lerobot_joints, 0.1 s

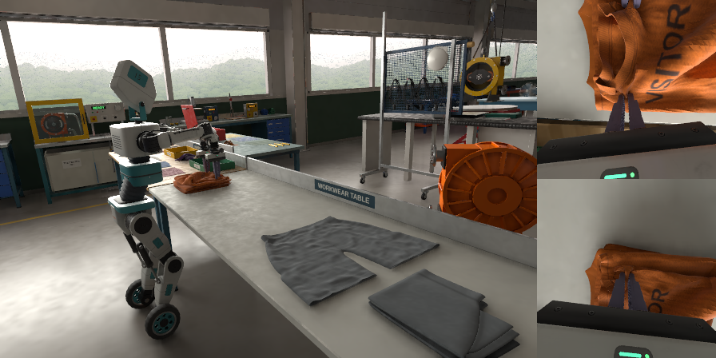R joints 96 4 -114 65 -75 72 -27, 534 -16 860, 1 0 -100, -100 10 -1, 8. L joints 89 27 -101 74 92 -79 -39, 552 167 860, 1 0 -100, -100 -9 -1, 9. Torso joints 358. Base. Camera -547 -2021 1417, 58 77 -25, 79 -61 -5
{"right_j1.pos": 96.0, "right_j2.pos": 4.1, "right_j3.pos": -113.8, "right_j4.pos": 65.0, "right_j5.pos": -74.6, "right_j6.pos": 71.5, "right_j7.pos": -27.3, "right_grip.pos": 6, "left_j1.pos": 89.3, "left_j2.pos": 27.5, "left_j3.pos": -101.1, "left_j4.pos": 74.0, "left_j5.pos": 92.3, "left_j6.pos": -78.6, "left_j7.pos": -38.6, "left_grip.pos": 7, "t1.pos": 357.9, "forward.pos": 0.0, "left.pos": 0.0, "turn_left.pos": 0.0}

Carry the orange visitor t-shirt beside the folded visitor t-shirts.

{"right_j1.pos": 95.9, "right_j2.pos": 4.1, "right_j3.pos": -113.7, "right_j4.pos": 64.8, "right_j5.pos": -74.2, "right_j6.pos": 72.0, "right_j7.pos": -27.7, "right_grip.pos": 6, "left_j1.pos": 89.2, "left_j2.pos": 27.4, "left_j3.pos": -101.2, "left_j4.pos": 73.9, "left_j5.pos": 92.2, "left_j6.pos": -78.6, "left_j7.pos": -38.6, "left_grip.pos": 6, "t1.pos": 357.3, "forward.pos": -0.1, "left.pos": 0.0, "turn_left.pos": 0.0}
